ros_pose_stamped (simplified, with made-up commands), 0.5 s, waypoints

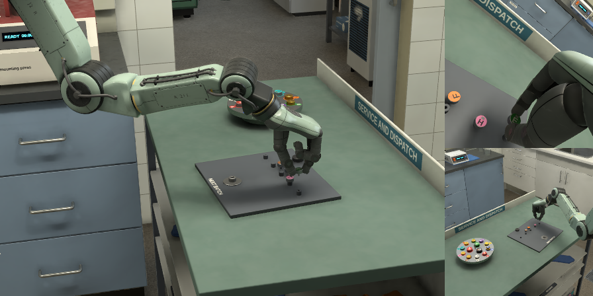R 648 -273 949, 5 -1 -100, 99 -10 5, 3, tips 19 39 148, 21 71 150, 8 53 82, -13 49 73. Base. Camera 75 -1654 1640, 25 88 -39, 96 -29 -3
pose: {position: {x: 0.6481, y: -0.2729, z: 0.9489}, orientation: {x: 0.743, y: 0.669, z: 0.017, w: 0.020}}
gripper: {position: 0.0035}
thumb: {thumb_x: 0.0189, thumb_y: 0.0394, thumb_z: 0.1483}
index: {index_x: 0.0213, index_y: 0.0709, index_z: 0.1502}
middle: {middle_x: 0.0082, middle_y: 0.0531, middle_z: 0.0821}
ring: {ring_x: -0.0132, ring_y: 0.0487, ring_z: 0.0730}
base: {forward: 0.0000, left: 0.0000, turn_left: 0.000}

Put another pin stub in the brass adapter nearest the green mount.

pose: {position: {x: 0.6876, y: -0.1617, z: 0.9784}, orientation: {x: 0.714, y: 0.699, z: 0.018, w: 0.019}}
gripper: {position: 0.0000}
thumb: {thumb_x: 0.0203, thumb_y: 0.0513, thumb_z: 0.1447}
index: {index_x: 0.0232, index_y: 0.0583, index_z: 0.1458}
middle: {middle_x: 0.0082, middle_y: 0.0532, middle_z: 0.0768}
ring: {ring_x: -0.0132, ring_y: 0.0500, ring_z: 0.0684}
